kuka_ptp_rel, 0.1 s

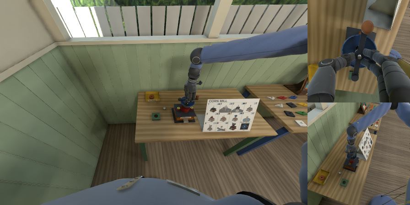R joints 107 33 -121 103 -69 6 -39, 769 -214 1000, 1 -7 -100, -96 -28 1, 15, tips 0 -20 175, 15 19 178, -15 15 177. Torso joints 799. Base. Camera 137 3 1614, 67 8 -74, 11 -99 0

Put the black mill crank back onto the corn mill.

GRIP(0.3)
SET_thumb({thumb_x 0.0, thumb_y -10.1, thumb_z 4.6})
SET_index({index_x 0.0, index_y 10.3, index_z 4.8})
SET_middle({middle_x 0.0, middle_y 6.0, middle_z 2.5})
